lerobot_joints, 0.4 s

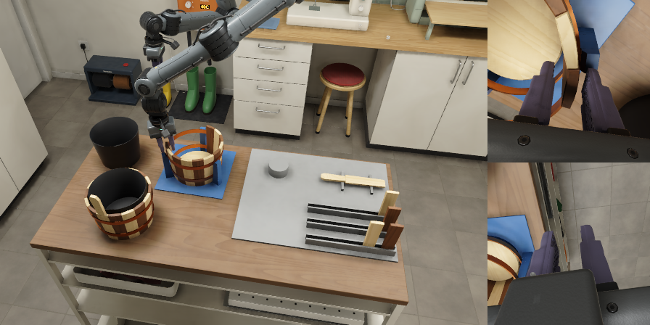R joints -18 -1 3 124 0 -106 43, 320 -260 280, 0 0 -100, -72 -70 0, 25. L joints 64 -7 -117 40 -61 1 24, 478 21 147, -7 5 -100, 87 -48 -9, 30. Torso joints 756. Base. Camera 996 1061 1155, -47 -55 -69, -76 65 1
{"right_j1.pos": -18.0, "right_j2.pos": -0.8, "right_j3.pos": 2.6, "right_j4.pos": 124.3, "right_j5.pos": 0.0, "right_j6.pos": -106.3, "right_j7.pos": 43.2, "right_grip.pos": 27, "left_j1.pos": 64.1, "left_j2.pos": -7.3, "left_j3.pos": -116.5, "left_j4.pos": 39.8, "left_j5.pos": -60.9, "left_j6.pos": 1.3, "left_j7.pos": 24.5, "left_grip.pos": 32, "t1.pos": 756.2, "forward.pos": 0.0, "left.pos": 0.0, "turn_left.pos": 0.0}

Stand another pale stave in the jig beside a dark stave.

{"right_j1.pos": -18.0, "right_j2.pos": -0.8, "right_j3.pos": 2.5, "right_j4.pos": 124.3, "right_j5.pos": 0.0, "right_j6.pos": -106.3, "right_j7.pos": 43.2, "right_grip.pos": 27, "left_j1.pos": 68.9, "left_j2.pos": -1.0, "left_j3.pos": -114.7, "left_j4.pos": 53.5, "left_j5.pos": -63.1, "left_j6.pos": -1.5, "left_j7.pos": 27.0, "left_grip.pos": 32, "t1.pos": 756.3, "forward.pos": 0.0, "left.pos": 0.2, "turn_left.pos": 0.0}
